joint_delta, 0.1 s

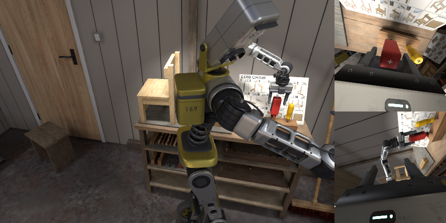R joints 67 31 -60 59 -27 77 5, 539 -66 1137, -15 99 0, -2 -1 -100, 76. L joints 104 46 -122 90 -81 69 112, 486 275 957, 1 2 -100, 95 -30 0, 72. Torso joints 471. Base. Camera -176 -810 1620, 1 85 -53, 100 -5 -4

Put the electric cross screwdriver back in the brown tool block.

L532507513507518539495500 B500500500
